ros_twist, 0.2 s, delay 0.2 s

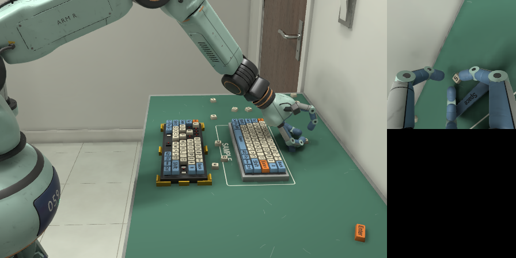R 719 251 32, 75 -2 -67, -67 3 -75, 31, tips 0 -23 133, 21 12 133, -20 11 132. Base. Camera 379 -752 540, 3 90 -43, 100 -4 0

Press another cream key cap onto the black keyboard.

twist: {linear: {x: -0.003, y: 0.001, z: 0.003}, angular: {x: 0.00, y: 0.00, z: 0.00}}
gripper: {position: 0.030}
thumb: {thumb_x: 0.000, thumb_y: 0.000, thumb_z: 0.000}
index: {index_x: 0.000, index_y: 0.000, index_z: 0.000}
middle: {middle_x: 0.000, middle_y: 0.000, middle_z: 0.000}
cmd_vel: {linear: {x: 0.000, y: 0.000}, angular: {z: 0.00}}
